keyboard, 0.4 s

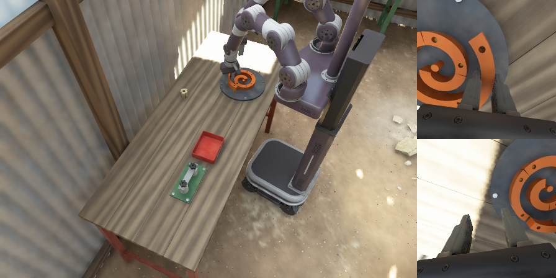R 176 1209 1497, -1 100 0, 12 0 -99, 50. L 109 1274 1318, 0 100 -1, -96 0 -27, 22. Base. Camera 2161, -1 81 58, 100 1 0

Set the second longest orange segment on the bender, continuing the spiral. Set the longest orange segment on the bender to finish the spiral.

L> f9 w1 x10
